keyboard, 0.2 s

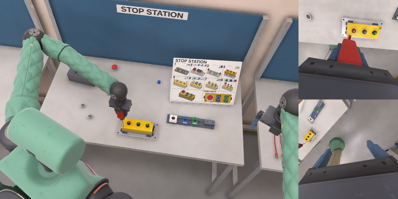R 441 875 424, 0 100 0, 80 0 -59, 110. L -131 1298 754, 0 100 0, 96 0 -28, 42. Base. Camera 1525, 1 84 54, 100 -2 0

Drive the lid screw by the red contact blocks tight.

L> f2 s1 x11
